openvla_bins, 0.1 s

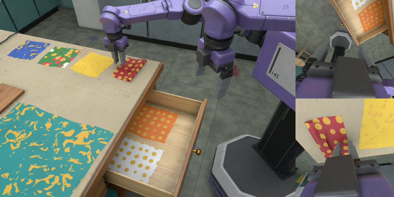R -129 -174 1054, 8 71 70, -90 -24 35, 26. L 178 -48 655, 4 71 71, -39 -64 66, 94. Camera 1510, -4 -71 -71

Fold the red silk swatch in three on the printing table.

128 130 130 128 128 128 70 128 128 128 128 128 128 255
